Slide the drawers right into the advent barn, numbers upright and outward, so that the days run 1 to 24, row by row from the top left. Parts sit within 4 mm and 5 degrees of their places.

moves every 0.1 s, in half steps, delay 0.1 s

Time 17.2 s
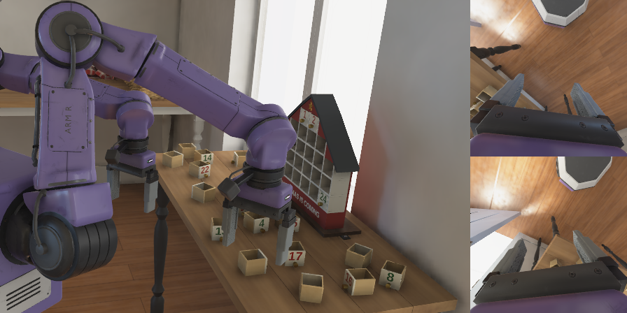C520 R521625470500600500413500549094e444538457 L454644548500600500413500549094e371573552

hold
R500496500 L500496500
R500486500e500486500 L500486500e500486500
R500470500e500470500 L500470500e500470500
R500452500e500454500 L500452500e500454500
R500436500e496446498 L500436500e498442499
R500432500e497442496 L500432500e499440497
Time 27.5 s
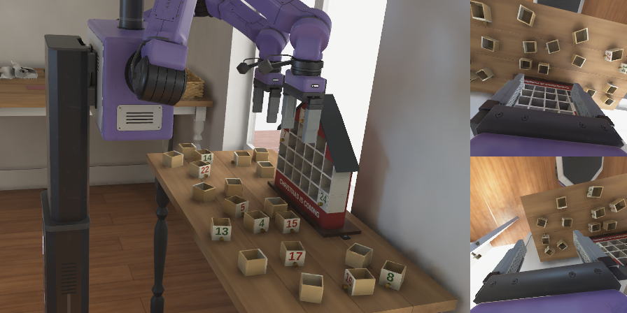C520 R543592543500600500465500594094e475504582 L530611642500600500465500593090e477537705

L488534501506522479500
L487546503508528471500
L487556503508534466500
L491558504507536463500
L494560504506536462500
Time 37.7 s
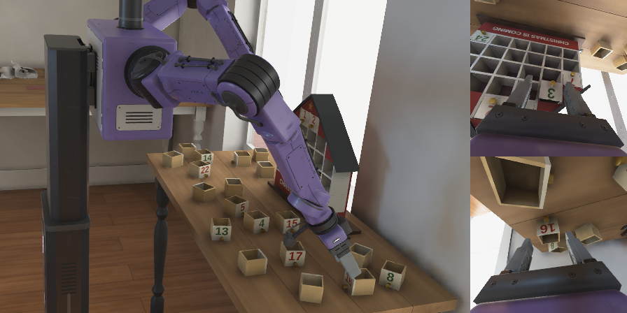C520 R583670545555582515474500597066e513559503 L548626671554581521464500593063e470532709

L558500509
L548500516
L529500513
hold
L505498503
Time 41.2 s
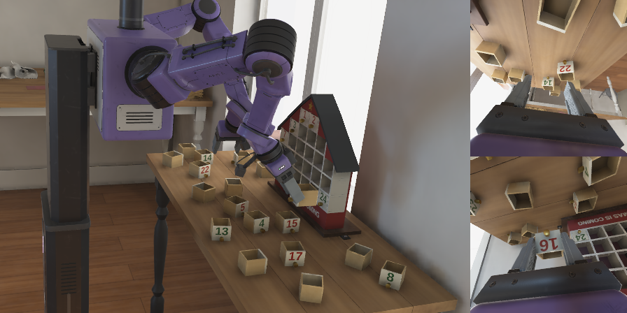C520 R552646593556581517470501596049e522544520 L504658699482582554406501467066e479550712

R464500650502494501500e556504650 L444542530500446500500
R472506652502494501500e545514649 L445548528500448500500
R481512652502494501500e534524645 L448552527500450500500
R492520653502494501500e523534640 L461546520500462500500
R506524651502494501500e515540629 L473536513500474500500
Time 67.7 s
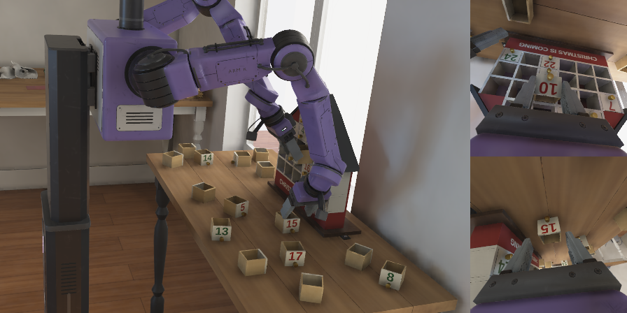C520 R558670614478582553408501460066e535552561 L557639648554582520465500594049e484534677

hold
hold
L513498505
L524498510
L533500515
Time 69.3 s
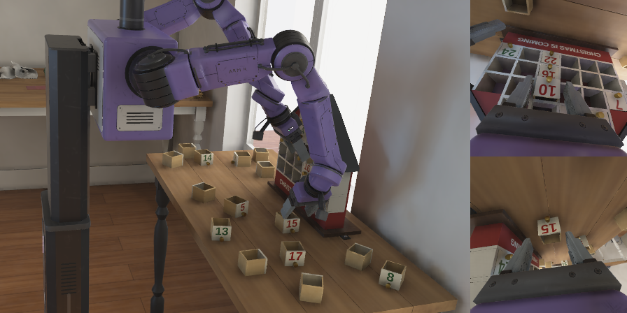C520 R558670614478582553408500460066e535552561 L560639649554582520465500594063e485536678

L490500542
L527500543
L546502533
L545502521
R501500498 L530500511
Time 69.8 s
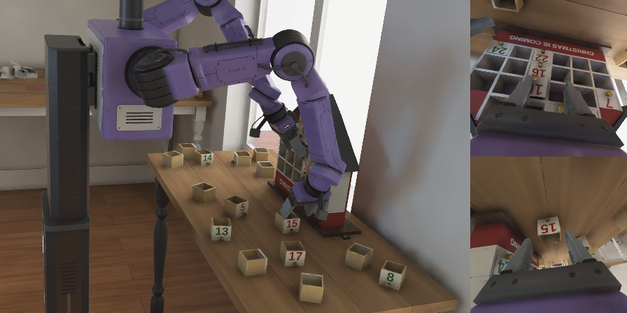C520 R558670614478582553408500460066e535552561 L560639656554582520465500594063e483534682

hold
hold
hold
hold
hold
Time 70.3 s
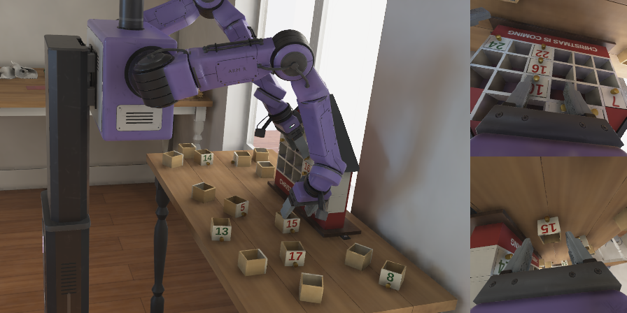C520 R558670614478582553408501460066e535552561 L563639657554582520465500594063e484536682

hold
R495526506 L483500494500500500503
R491552513 L465500489
R487566516 L448502492500494500500
R490560515 L439506505500486500500
R493542510 L437514531500474500500e488480492
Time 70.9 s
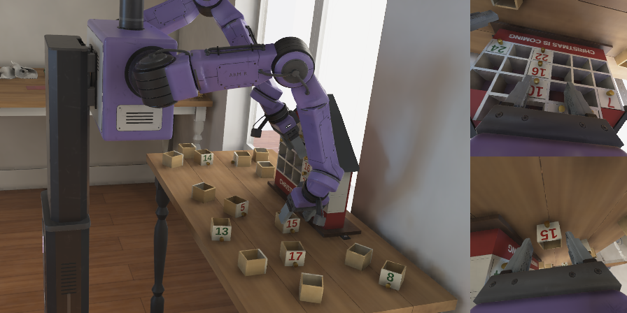C520 R557676615477582553408500460066e537558562 L559639656554582520464500593066e483534682

R497522505500502500460 L437520558500462500500
R498510504500502500460 L436526577500452500500
R499504502500500500460 L436528586500448500500
R500502500500500500490 L435528588500446500500
R500498500500500500490 L437528589500446500500
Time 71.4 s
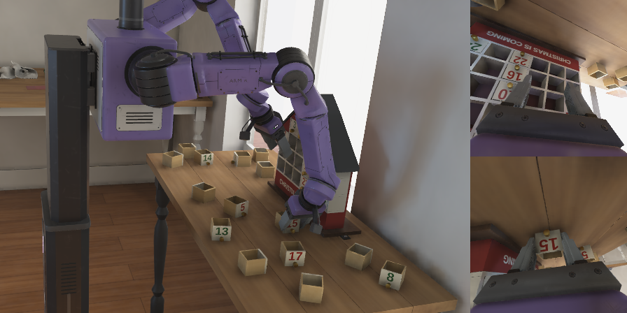C520 R556681616478582553408500461049e537562563 L546643666547582533443500582066e482531682

R500480500500500500490 L435528588500446500500
R499458502 L435528588500446500500
R500428504500504500500e487436498 L433528587500448500500
R495414511500510500500e481420497 L433528587502448501500
R493422523500522500500 L431528586502448501500
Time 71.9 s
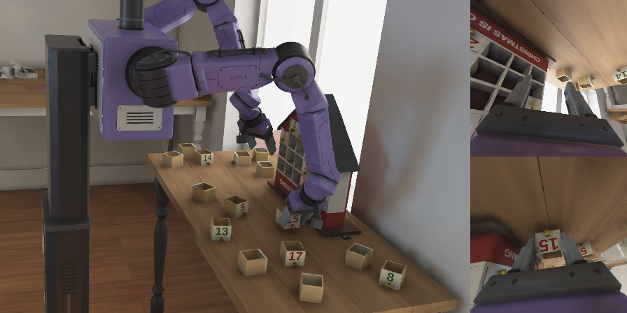C520 R556676617478582553408500461049e537558562 L534648683533582547417501556066e481532687

R489442535500534500500 L432528585500446500500
R487462543500542500500 L434528585500446500500
R486474545500548500500 L433528583500446500500
R485480546502550501500 L433530583500446500500
R484484546502550501500 L433528583500448500500
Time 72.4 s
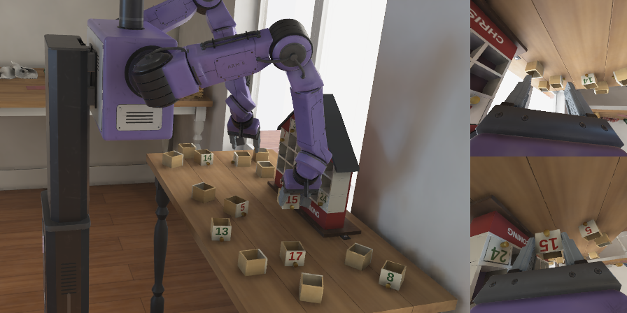C520 R554665623490582556402501482049e534547560 L521654700514582556403501523066e481535694

R484484546502550501500 L433528583500448500500
R484484546499548502500 L431528582499446502500
R484482546499548502500 L432528580500446500500e485518546
R484482544500548500500e511578434 L432528580500446500500
R487482543500550500500e510582445 L432530580500448500500
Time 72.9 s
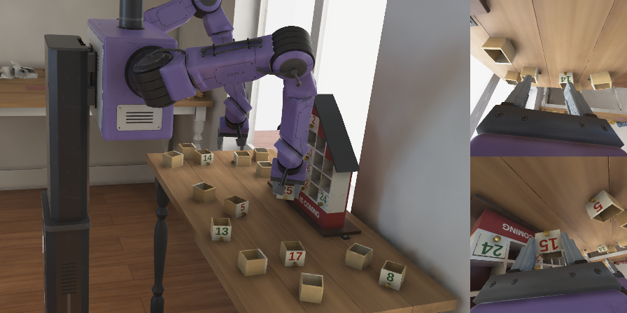C520 R551662632509582557401500515049e535551550 L508659716493582557401501487066e479539704

R491480540501552498500e509574469 L433532578500448500500
R490480542500552500500e509554500 L436538577500448500500
R487480543501552498500 L438544574500450500500
R484480544500552500500 L450540558500462500500
R484482544501550498500 L466530541500474500500
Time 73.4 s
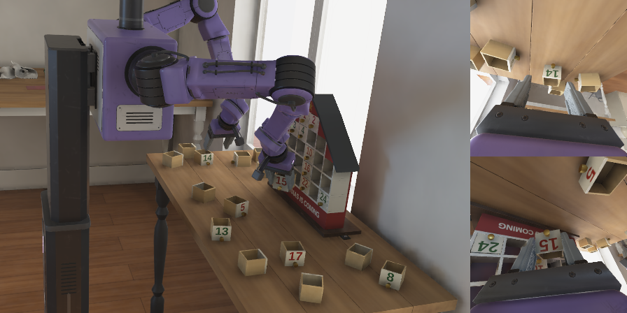C520 R548658641527582550412500547049e537564545 L495666731474582551412501453066e475545714

R484482541500550500500 L483518520
R484482541500550500500
R484482541500550500500e501506577 L497502501
R484484541500550500500
R484484541500550500500
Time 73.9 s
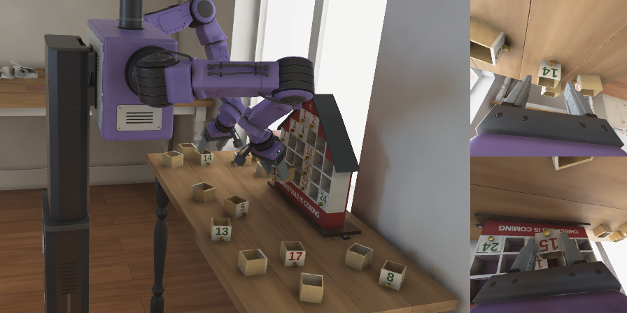C520 R546655649543582538433500574049e538565558 L491670736468582547417501444066e474549718

R489482544501548498500 L500500500
R503484542501542498500
R518488540500534500500
R528492532500522500500
R529496522
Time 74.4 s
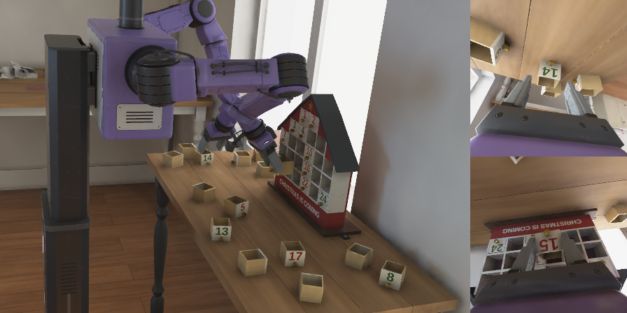C520 R545652657553582524459500591049e536566574 L491670737469582547417501444066e474549718

R521498511
hold
hold
hold
R507498504500502500500
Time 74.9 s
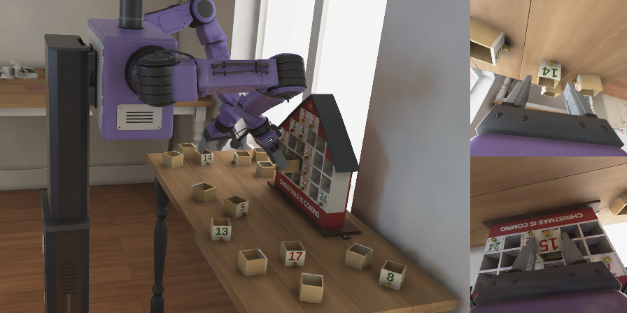C520 R548651660553582521464500593049e536567576 L491670736469582547417501444066e474549718

R514496507
R522496509
R529498510
R523500507501500498500
hold
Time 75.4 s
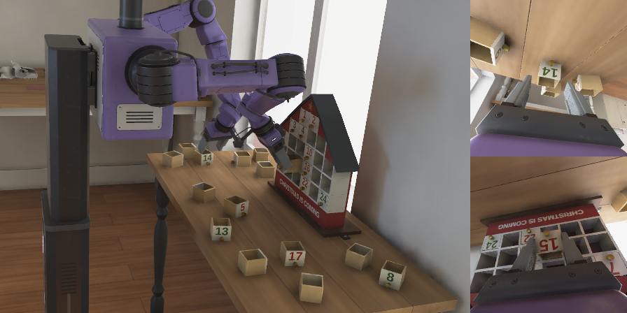C520 R552651661554582520465500594049e535567577 L491670736469582547417501444066e474549718

hold
hold
hold
R512498504
R524498510
R532500512
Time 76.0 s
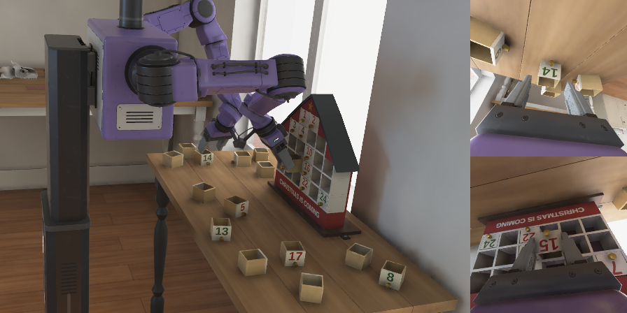C520 R553651662554581521464500593049e535567577 L491670736469582547417501444066e474549718

R531500514e499512506
R524500510e500510500
R515500505500500500514e501512498
Re501508498
R504498500
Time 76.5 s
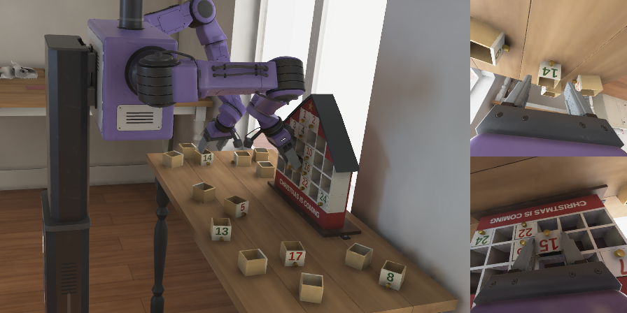C520 R559651664554582521464500593049e535569578 L491670736469582547417501444066e474549718

hold
R496500498
R470500489
R447500475
R455500457
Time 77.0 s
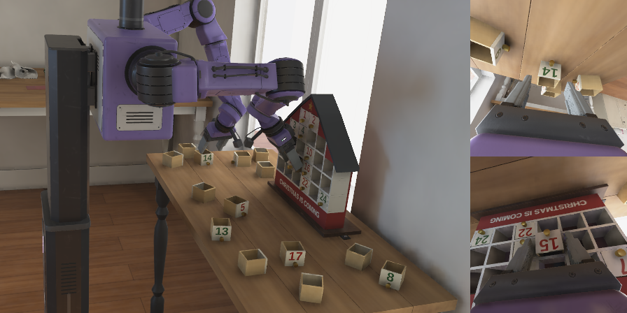C520 R558651664554582520465500594063e535569577 L491670737469582547417501444066e474549718

R481500445
R522500462
R549500487
R556500508
R548500516
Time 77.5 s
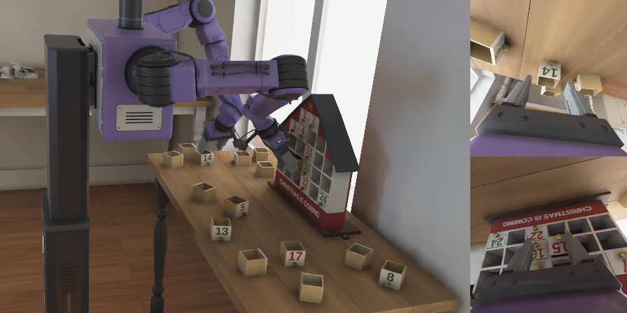C520 R556651657554581521465500594063e537567572 L491670736469582547417501444066e474549718

R532498512
R517498506
hold
hold
hold
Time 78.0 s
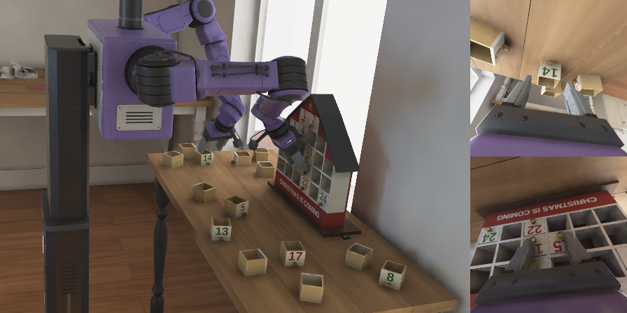C520 R562651659554582521464500593063e537568573 L491670736469582547417501444066e474549718

hold
R485500495500500500503 L496528507501500503500
R469500486 L491554513501502503500
R452502480500496500500 L489568517
R448504478500488500500e504498479 L490562515
